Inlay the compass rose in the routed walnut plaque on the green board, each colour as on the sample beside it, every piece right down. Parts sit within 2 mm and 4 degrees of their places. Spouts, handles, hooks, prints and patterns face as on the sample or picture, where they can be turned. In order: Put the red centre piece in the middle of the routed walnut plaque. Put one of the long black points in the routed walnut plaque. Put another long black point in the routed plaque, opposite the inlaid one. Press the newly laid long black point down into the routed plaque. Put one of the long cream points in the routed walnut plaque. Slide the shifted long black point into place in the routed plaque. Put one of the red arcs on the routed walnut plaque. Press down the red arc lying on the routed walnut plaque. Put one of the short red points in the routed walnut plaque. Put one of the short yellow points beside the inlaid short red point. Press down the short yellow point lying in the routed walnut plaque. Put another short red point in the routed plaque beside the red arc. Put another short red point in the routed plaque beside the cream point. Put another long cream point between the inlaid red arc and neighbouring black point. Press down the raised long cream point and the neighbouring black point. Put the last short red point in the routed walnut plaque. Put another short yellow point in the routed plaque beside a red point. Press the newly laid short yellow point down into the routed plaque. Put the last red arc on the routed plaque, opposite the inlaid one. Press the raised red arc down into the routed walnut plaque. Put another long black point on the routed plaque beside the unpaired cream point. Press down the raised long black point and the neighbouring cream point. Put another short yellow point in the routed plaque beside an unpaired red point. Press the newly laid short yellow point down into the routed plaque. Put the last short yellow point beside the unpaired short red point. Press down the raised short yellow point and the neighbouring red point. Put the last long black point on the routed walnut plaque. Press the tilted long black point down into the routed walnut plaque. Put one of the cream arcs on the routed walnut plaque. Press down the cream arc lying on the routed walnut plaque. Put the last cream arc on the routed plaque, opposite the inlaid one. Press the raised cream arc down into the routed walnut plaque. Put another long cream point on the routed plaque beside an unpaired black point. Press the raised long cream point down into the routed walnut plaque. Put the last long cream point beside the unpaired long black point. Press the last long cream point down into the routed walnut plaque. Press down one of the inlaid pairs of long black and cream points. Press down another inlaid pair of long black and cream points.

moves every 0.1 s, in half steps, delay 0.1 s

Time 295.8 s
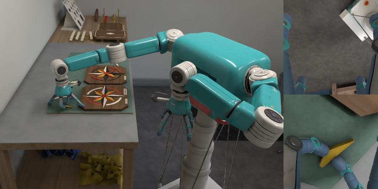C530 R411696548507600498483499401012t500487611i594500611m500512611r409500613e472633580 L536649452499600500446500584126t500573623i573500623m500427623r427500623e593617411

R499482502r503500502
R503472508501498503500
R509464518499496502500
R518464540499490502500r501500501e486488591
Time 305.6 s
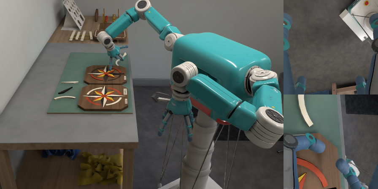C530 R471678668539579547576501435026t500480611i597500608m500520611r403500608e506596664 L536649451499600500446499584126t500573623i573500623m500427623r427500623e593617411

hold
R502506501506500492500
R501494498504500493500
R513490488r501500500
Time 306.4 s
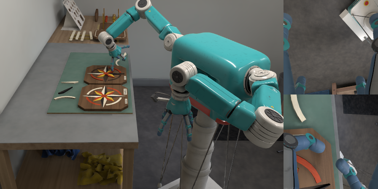C530 R474677666541578548576500435026t500480611i597500608m500520611r405500609e507594664 L536649452499600500446500584126t500573623i573500623m500427623r427500623e593617411

R503510504502500496500r499500500
R504516504504500496500r501500501
R504522504505500494500r499500499
R504524504r498500498
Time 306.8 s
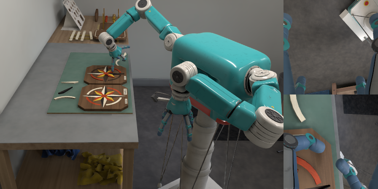C530 R474678666540578548576501435026t500480611i597500608m500520611r404500609e507595664 L536649452499600500446500584126t500573623i573500623m500427623r427500623e593617411

Rr499500499
hold
Rr498500498
hold
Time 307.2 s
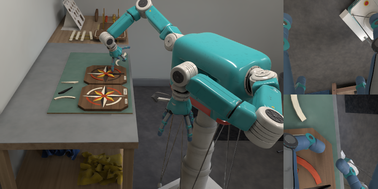C530 R474678666539579547576501435026t500480611i597500608m500520611r405500609e507594664 L536649451499600500446499584126t500573623i573500623m500427623r427500623e593617411

R504520504
hold
hold
hold
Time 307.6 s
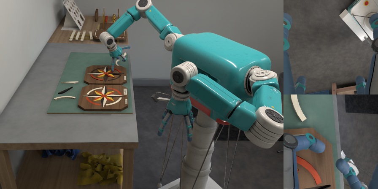C530 R474678666539579547576501435026t500480611i597500608m500520611r405500609e508594664 L536649452499600500446499584126t500573623i573500623m500427623r427500623e593617411

hold
hold
Rr497500498
hold
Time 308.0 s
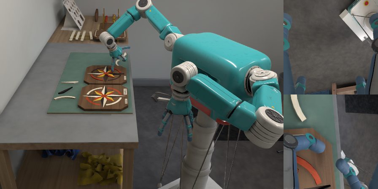C530 R474678666539579547576501435026t500480611i597500608m500520611r404500609e508594664 L536649452499600500446499584126t500573623i573500623m500427623r427500623e593617411

hold
Rr497500497
Rr496500496
hold
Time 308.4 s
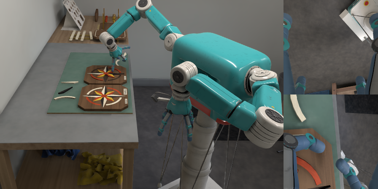C530 R474678666539579547576501435026t500480611i597500608m500520611r404500609e507594664 L536649452499600500446499584126t500573623i573500623m500427623r427500623e593617411

hold
hold
hold
R500506500506502492500r495500495
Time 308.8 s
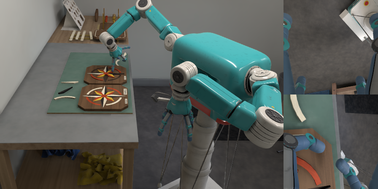C530 R474678666539579547576501435026t500480611i597500608m500520611r404500609e507594664 L536649452499600500446499584126t500573623i573500623m500427623r427500623e593617411

R496492498502502496500
R498490499493500505500
R503490499481500515500t500504500m500496500r499500499
R502490496476500521500t500505500m500495500r502500501
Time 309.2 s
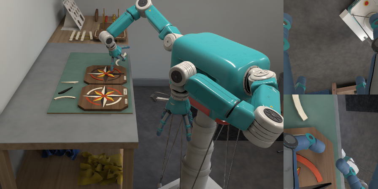C530 R474678666538581544576500435026t500480611i597500608m500520611r402500607e509592663 L535649452500600500446500584126t500573623i573500623m500427623r427500623e593617411

R489492490472500524500t500505500r502500502
R474506476472500524500t500502498i499500501m500497498
R462518463472498524500t500507495i496500504m500489493r502500501
R450526448473498522500t500502498i499500501m500496498r499500499
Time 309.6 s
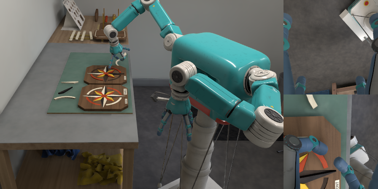C530 R471678662522594526576500435017t500485611i596500608m500515611r405500609e515583662 L536649452499600500446500584126t500573623i573500623m500427623r427500623e593617411

R441528439473498522500t500505498i496500503m500492496r502500501
R435528434470496523500t500497503i501500499m500505504r497500497
R437524435473496522500i503500497m500505504
R437514433484496514500i506500495
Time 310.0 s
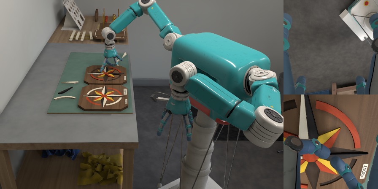C530 R458684649506600505578499437006t500489608i592500612m500509607r408500612e511589664 L536649452499600500446500584126t500573623i573500623m500427623r427500623e593617411

R434506431493496505500i503500497r498500498
R434500431i503500497r498500498
R436498432500496500500
R434498431i503500497r498500498
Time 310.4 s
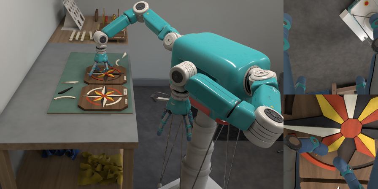C530 R443686633500600497579499439015t500486611i594500611m500514611r408500612e502602663 L536649452499600500446500584126t500573623i573500623m500427623r427500623e593617411

R436498432502496501500r498500498e439562461
R436498432r498500498
R434496431499496502500
R436498432499496502500r496500497
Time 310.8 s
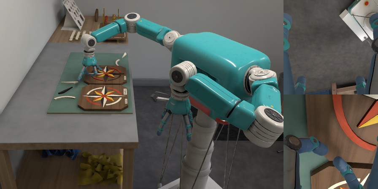C530 R429686618500600498581499441015t500486611i594500611m500514611r410500614e489616655 L536649452499600500446500584126t500573623i573500623m500427623r427500623e593617411

R434498431502496501500
R434498431502496501500
R436498432499496502500r497500497
R444502443r497500497
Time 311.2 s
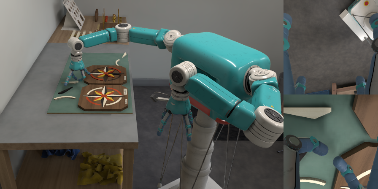C530 R414686602500600498583499444015t500486611i594500611m500514611r407500611e477626638 L536649452499600500446500584126t500573623i573500623m500427623r427500623e593617411

R452508453501498503500r497500497
R462516463r498500498
R475520474500498500500
R485520486
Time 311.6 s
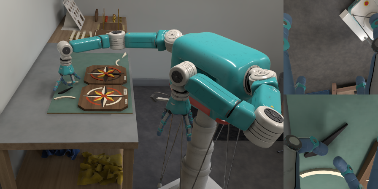C530 R403689590500600497584499445015t500486611i594500611m500514611r407500611e471630618 L536649452499600500446500584126t500573623i573500623m500427623r427500623e593617411

R494516495r498500498
R498506499501500503500r498500498
R502500501r498500498
hold
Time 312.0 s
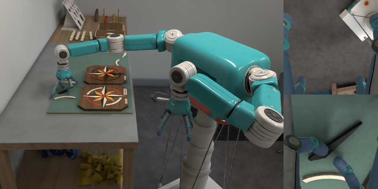C530 R401693588500600497584499446015t500486611i594500611m500514611r409500613e470632612 L536649452499600500446500584126t500573623i573500623m500427623r427500623e593617411

hold
hold
hold
R499504502
R499512502500502500500
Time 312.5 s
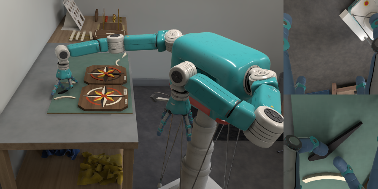C530 R401693588499600498584499446015t500486611i594500611m500514611r410500614e470632612 L536649452500600500446500584126t500573623i573500623m500427623r427500623e593617411

R500514500
R502510501
R502504501
hold
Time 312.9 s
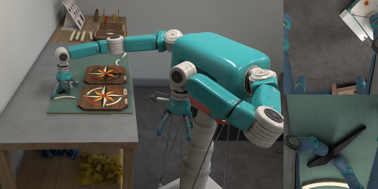C530 R401696588499600498584499445015t500486611i594500611m500514611r410500614e470634611 L536649452500600500446500584126t500573623i573500623m500427623r427500623e593617411

hold
Rt500504500i503500498m500496500r494500495
Rt500505500m500495500
Rm500495500
Rt500505500m500495500
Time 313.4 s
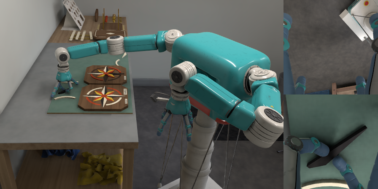C530 R401696588499600498584499445010t500488611i595500610m500512611r407500611e470634610 L536649452500600500446500584126t500573623i573500623m500427623r427500623e593617411

Rt500501498i499500500m500497497r499500499
Rt500502497i496500504m500496496r502500502
Ri495500504r504500503
Rt500502498r504500503
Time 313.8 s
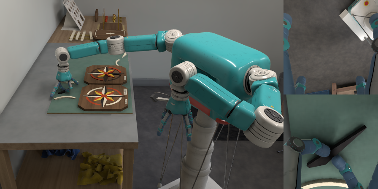C530 R401696588499600498584499445009t500489611i595500610m500511611r405500610e470634610 L536649452500600500446500584126t500573623i573500623m500427623r427500623e593617411

Ri495500504
Ri495500504m500497498r504500503
Ri495500504r505500504
R502494501
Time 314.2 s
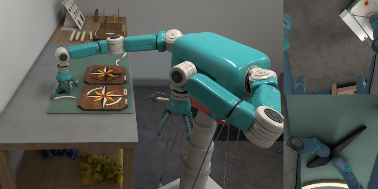C530 R401696588499600498584499445009t500489611i590500614m500511611r410500614e470634610 L536649452500600500446500584126t500573623i573500623m500427623r427500623e593617411

R502486501i498500501r503500502
R502476501i499500500r500500499
R504468502499504502500
R507464504499508502500i498500501r501500500
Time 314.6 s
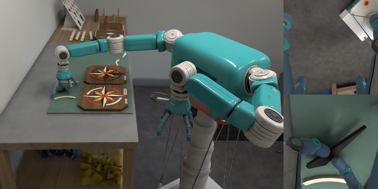C530 R401693588499600498584499445009t500489611i587500616m500511611r414500616e470633612 L536649452500600500446500584126t500573623i573500623m500427623r427500623e593617411

R513464511498514499500
R518470513498522499500
R523482516500530500500e512484548
R528494521500534500500
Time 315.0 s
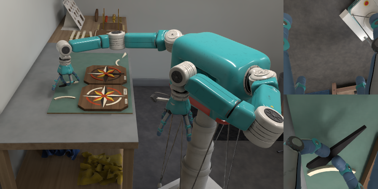C530 R404687590498600497575499434009t500489611i585500617m500511611r414500616e471630619 L536649452500600500446500584126t500573623i573500623m500427623r427500623e593617411

R529496523498536499500
R529496523498536499500
R530498521500536500500
R528498521500536500500
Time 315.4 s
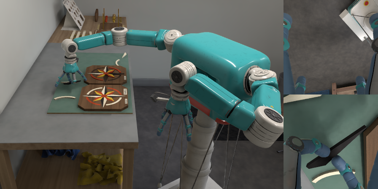C530 R409686595498600498554499416009t500489611i585500617m500511611r415500616e474628630 L536649452500600500446500584126t500573623i573500623m500427623r427500623e593617411

R528498521500536500500
R528496521500536500500
R530496521498538499500
R530498521497538501500
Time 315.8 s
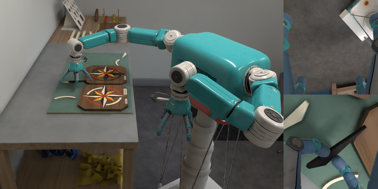C530 R415686600497600498529499404009t500489611i585500617m500511611r415500616e478626638 L536649452500600500446500584126t500573623i573500623m500427623r427500623e593617411

R530498521499536502500
R528496521500536500500
R527496522500536500500
R529498523500536500500
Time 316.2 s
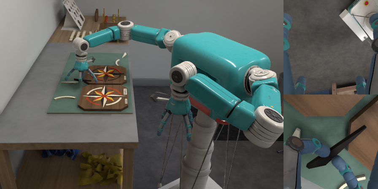C530 R421686604496600499501499400009t500489611i585500617m500511611r415500616e482623646 L536649452500600500446500584126t500573623i573500623m500427623r427500623e593617411

R530498521500538500500
R528498521500536500500
R528498521500536500500
R530498521500536500500
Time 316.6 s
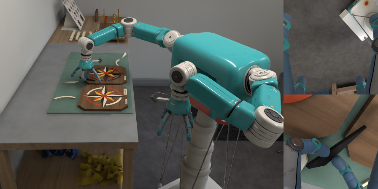C530 R427686609495600500473499404009t500489611i585500617m500511611r415500616e486620651 L536649452500600500446500584126t500573623i573500623m500427623r427500623e593617411

R530496521500536500500
R530496521500538500500
R528496521500538500500
R527498522500536500500
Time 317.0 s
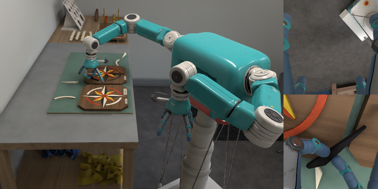C530 R434686614495600502447499415009t500489611i585500617m500511611r415500616e490616656 L536649452500600500446500584126t500573623i573500623m500427623r427500623e593617411

R527498522500536500500
R528498521500536500500
R530498521500536500500
R530496521500536500500
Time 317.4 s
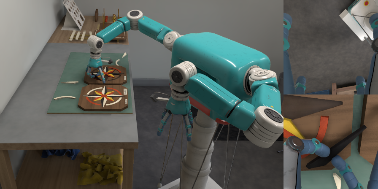C530 R439686619496600503426499433009t500489611i585500617m500511611r415500616e495611660 L536649452500600500446500584126t500573623i573500623m500427623r427500623e593617411

R528496521500536500500
R528498521500536500500
R529498523503538499500
R527496522503536499500
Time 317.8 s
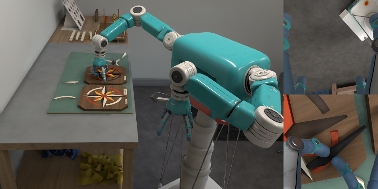C530 R445686623497600505410499457009t500489611i585500617m500511611r415500616e499606662 L536649452500600500446500584126t500573623i573500623m500427623r427500623e593617411

R524498519500532500500
R521498515500526500500
R516500513500520500500
R512506508500514500500
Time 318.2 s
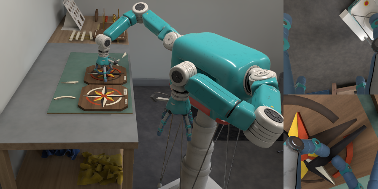C530 R450686627498600506402499478009t500489611i585500617m500511611r415500616e503601663 L536649452500600500446500584126t500573623i573500623m500427623r427500623e593617411

R506510505500508500500
R503512504500504500500
R502508501
R502502501
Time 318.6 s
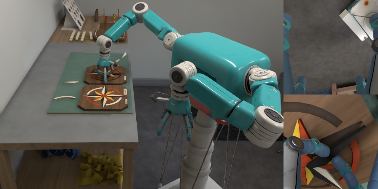C530 R451689628498600506401499484009t500489611i585500617m500511611r415500616e503601664 L536649452499600500446500584126t500573623i573500623m500427623r427500623e593617411

hold
hold
R500502500498500499500
R500508500
R500510500
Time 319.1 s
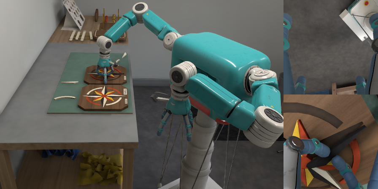C530 R451690628499600506401500484009t500489611i585500617m500511611r415500616e503602664 L536649452499600500446500584126t500573623i573500623m500427623r427500623e593617411

R502508501
R502504501
R502504501501500498500
hold
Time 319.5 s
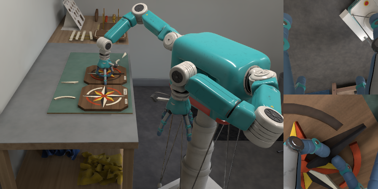C530 R451692628499600505401499484009t500489611i586500616m500511611r415500616e502603663 L536649452499600500446500584126t500573623i573500623m500427623r427500623e593617411

R503502504
hold
hold
R502508501
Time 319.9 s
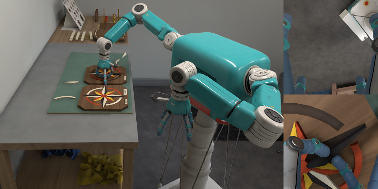C530 R451692628499600505401500484009t500489611i587500616m500511611r415500616e502603664 L536649452499600500446500584126t500573623i573500623m500427623r427500623e593617411

R502514501
hold
hold
hold
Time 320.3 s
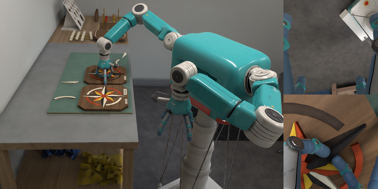C530 R451692628499600504401500484009t500489610i587500615m500511611r414500616e502603664 L536649452499600500446500584126t500573623i573500623m500427623r427500623e593617411

R502502501
R503494499
R504494497494500504500
R504496497484500505500
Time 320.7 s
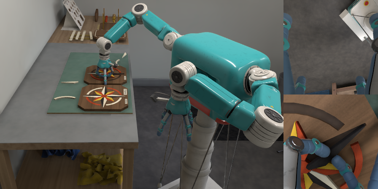C530 R451692628499600503401500484009t500489610i586500616m500511611r414500616e502603664 L536649452500600500446500584126t500573623i573500623m500427623r427500623e593617411

R504496497487500503500
R503500499i501500500r501500501
R502504501
hold
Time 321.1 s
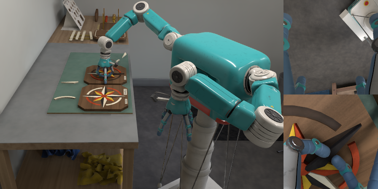C530 R451691628497600497401497484008t500489610i586500616m500511611r412500614e504600664 L536649452499600500446500584126t500573623i573500623m500427623r427500623e593617411

R503504504r503500502
R502504505i501500499
hold
R502504505
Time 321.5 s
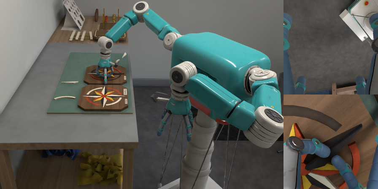C530 R451692628497600497401497484008t500489610i587500616m500511611r412500614e504600664 L536649452499600500446500584126t500573623i573500623m500427623r427500623e593617411

R503512504i499500501r503500502
R503516504498500499500
R503516504498500499500
Ri501500499r503500502
